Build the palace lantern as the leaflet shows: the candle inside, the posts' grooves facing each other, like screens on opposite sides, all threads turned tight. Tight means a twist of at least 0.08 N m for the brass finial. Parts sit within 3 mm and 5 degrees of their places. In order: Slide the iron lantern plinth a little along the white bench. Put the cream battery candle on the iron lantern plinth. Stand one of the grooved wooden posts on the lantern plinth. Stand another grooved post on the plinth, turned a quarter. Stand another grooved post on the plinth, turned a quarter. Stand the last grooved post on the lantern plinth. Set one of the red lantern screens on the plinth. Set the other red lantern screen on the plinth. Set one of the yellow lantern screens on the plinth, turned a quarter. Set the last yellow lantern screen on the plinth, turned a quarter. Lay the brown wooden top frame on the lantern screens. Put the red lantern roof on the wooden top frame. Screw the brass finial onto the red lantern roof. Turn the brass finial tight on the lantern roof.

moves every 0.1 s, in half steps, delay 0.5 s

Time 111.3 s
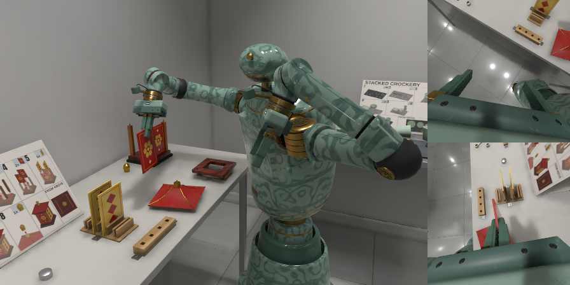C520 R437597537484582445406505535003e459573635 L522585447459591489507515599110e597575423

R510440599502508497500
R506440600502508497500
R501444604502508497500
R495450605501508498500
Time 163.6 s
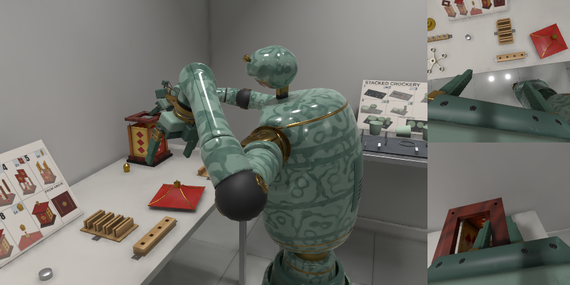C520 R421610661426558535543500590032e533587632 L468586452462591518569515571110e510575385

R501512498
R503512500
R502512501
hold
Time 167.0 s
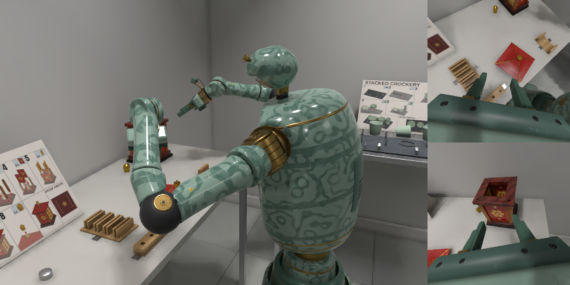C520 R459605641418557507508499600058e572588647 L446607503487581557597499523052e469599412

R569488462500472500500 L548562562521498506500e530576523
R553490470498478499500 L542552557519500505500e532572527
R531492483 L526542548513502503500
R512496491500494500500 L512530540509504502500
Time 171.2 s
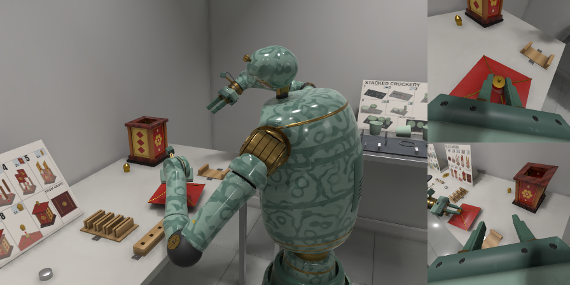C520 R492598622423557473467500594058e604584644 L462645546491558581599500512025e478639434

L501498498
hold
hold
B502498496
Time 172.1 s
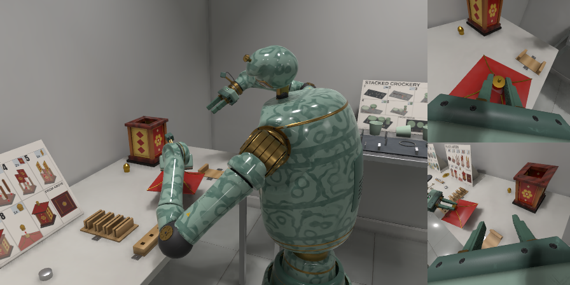C520 R492598622423558473467500594058e604584644 L462634546490558581599500512025e472634436

B520480450
B522477445
B524475441
B526475438
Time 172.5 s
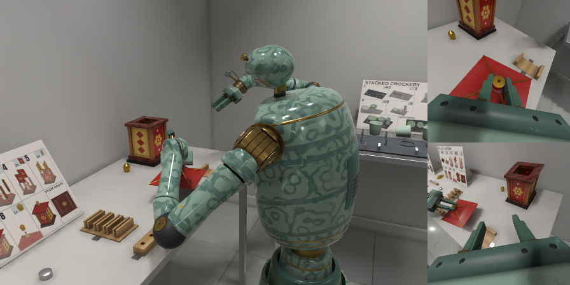C520 R498598633421558478473500596058e610584647 L463634559496558582600500505025e467634446

B526474435
B526473435
B526473436
B526474437
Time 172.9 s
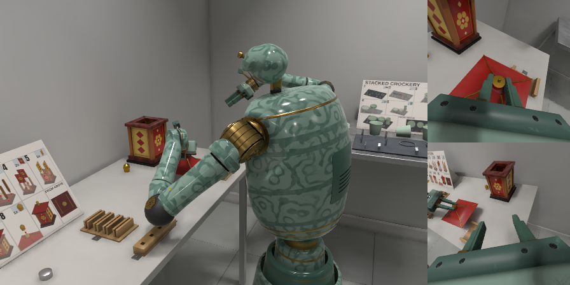C520 R514598655419558490488500599058e626584652 L469634587508558581600500490025e457634473

B524476440
B522478445
B521480450
B519482456
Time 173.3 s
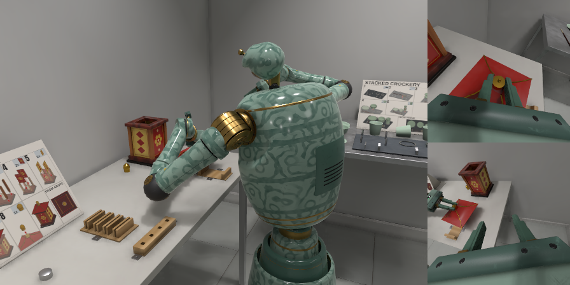C520 R539598679418557505506500600058e648584655 L482634620523558578596500472025e449634511

B515485463
B512488471
B509492479
B505495487
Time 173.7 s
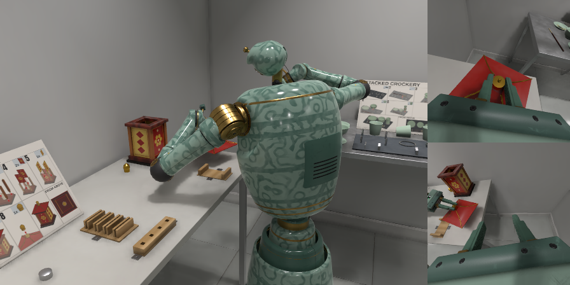C520 R565598696420557519523500597058e669584655 L499634648536558573590500456025e447634547

hold
hold
hold
hold
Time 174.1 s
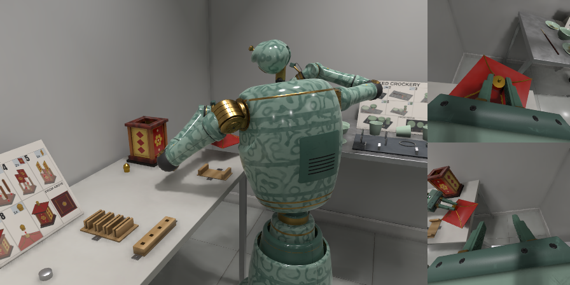C520 R581598705423557527532500595058e682584652 L511634663543558570585500447025e450634570

hold
hold
L481488488500498500500
L459476478500496500500
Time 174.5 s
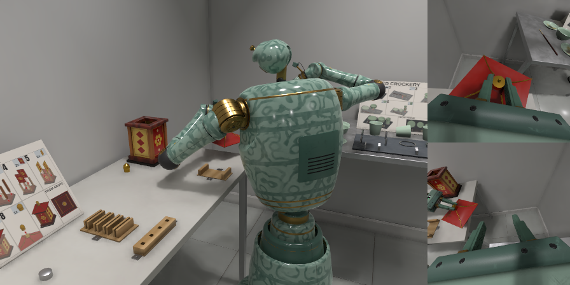C520 R584598706423557528534500594058e685584652 L513634665544558569584500446025e451634575

L439464468500492500500
L430454466500492500500
L424442464500490500500
L422434463500490500500
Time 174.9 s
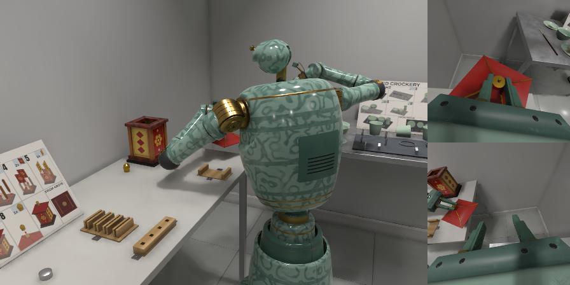C520 R584598706423558528534500594058e685584652 L512634665544558569584500446025e451634574

L425428460499490502500
L428422460499490502500
L430418459499490502500
L435416460499492502500
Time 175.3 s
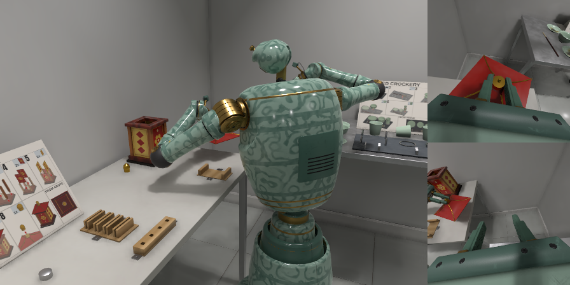C520 R584598706423557528534500594058e684584652 L499626659540558571587499451025e445628566

L437414457499492502500
L440414457499492502500e488448466
L440416454500490503500e492452464
L436418451500490503500
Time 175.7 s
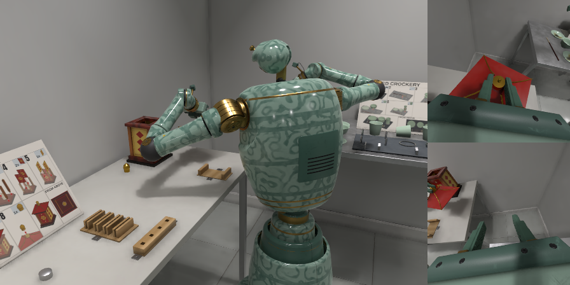C520 R584598706423557528534500594058e685584652 L483611651535559573590499457025e438617556

L431426449502490501500
L425436447502490501500
L416460448502488501500e510488457
L406484451502488501500
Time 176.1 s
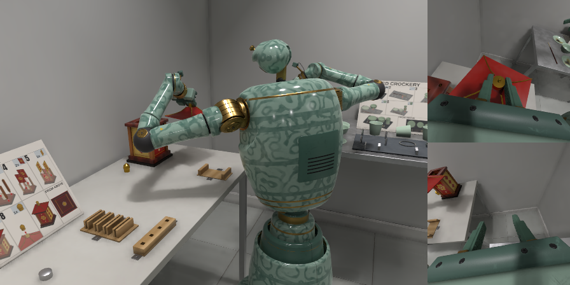C520 R584598706423557528534500594058e685584652 L470594643530561574593500463025e434605548

L400514459503490500500
L401536465502490497500
L403548469502488497500
L405550470501488498500
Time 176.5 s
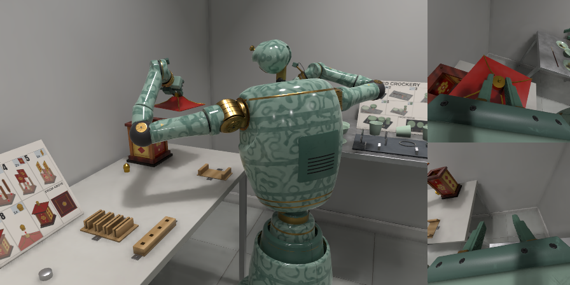C520 R584598706423557528534500594058e684584652 L455580633523561576595501470025e434595538

L409542471501490498500
L416530471501492498500
L432514473503492500500
L451500478
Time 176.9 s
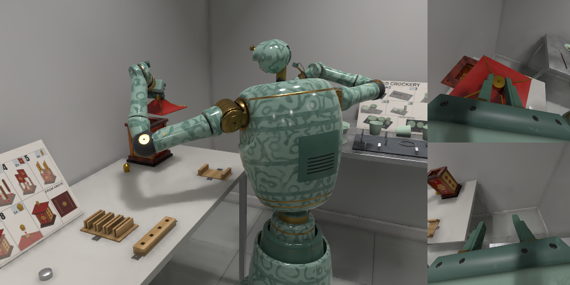C520 R584598706423558528534500594058e685584652 L435584625518558579597501477025e437604534

L470496487500496500500
L485496493
L494498498500498500500
hold
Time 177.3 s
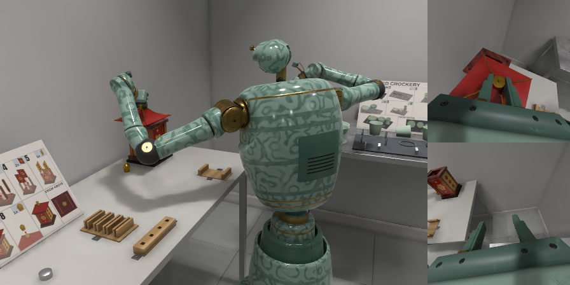C520 R584598706423557528534500594058e685584652 L417592619514557581599500483025e440610532

hold
L501498498
hold
hold
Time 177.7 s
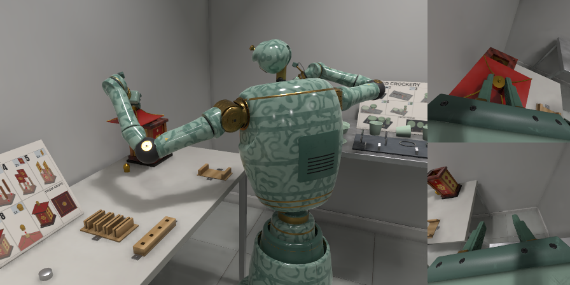C520 R584598706423558528534500594058e685584652 L411592617512557581599500485025e439608531

hold
L504498518
L507500540
L509498560500498500500e487484523
L510498569e485482529
L511498574e483478535
L510498579500498500500e483480545
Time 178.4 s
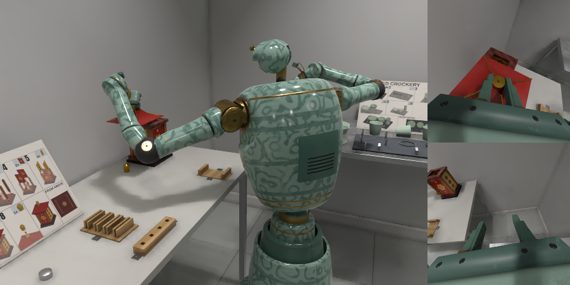C520 R584598706423558528534500594058e685584652 L411592617512557581599500486025e439608531

L509498580
L510500576
L509512560503498500500
L507524540
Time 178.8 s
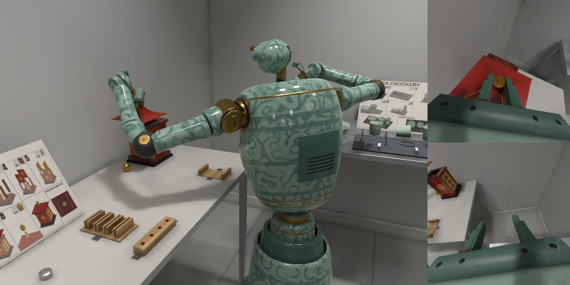C520 R584598706423558528534500594058e684584652 L413592630511558581599500486024e437605535

L505530519
L502528504
L500520500
L500516500
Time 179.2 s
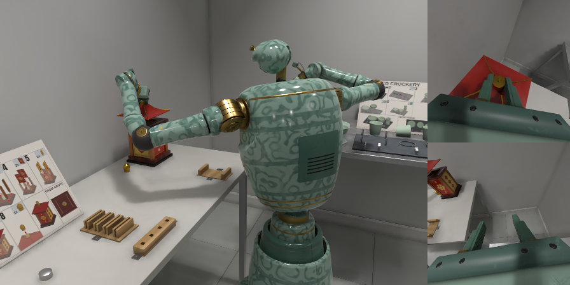C520 R584598706423558528534500594058e684584652 L415593646511558581599500487024e434602546

L501512498
L501512498
L501512498
L501512498
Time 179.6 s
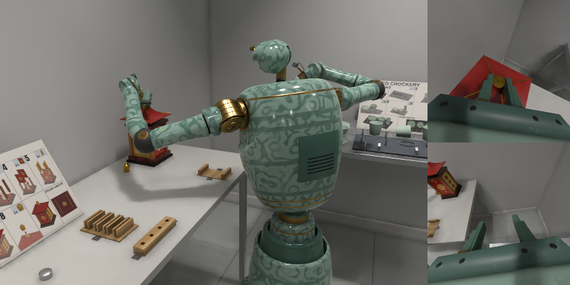C520 R584598706423558528534500594058e684584652 L416599650510558581599500488024e435606549

L501510498
hold
L499512502497500500500
hold
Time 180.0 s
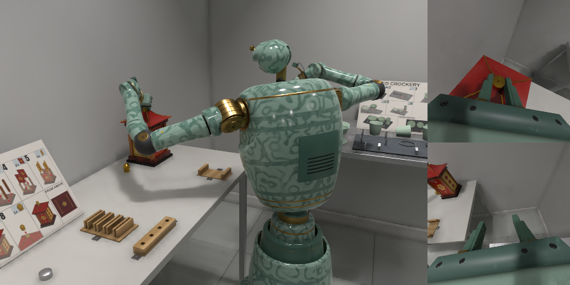C520 R584598706423558528534500594058e684584652 L416602650510557581599500487025e435607548

hold
L498500499500500500500
hold
hold
hold
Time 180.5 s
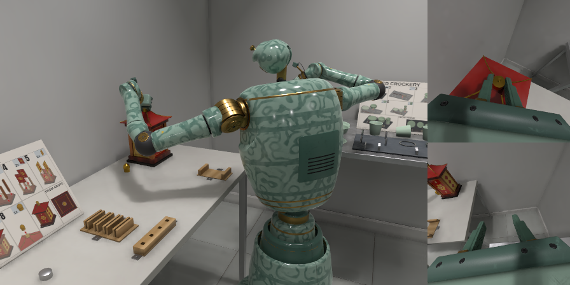C520 R584598706423557528534500594058e685584652 L416603650510557582599500487024e435608547

hold
L500498500
hold
hold
hold
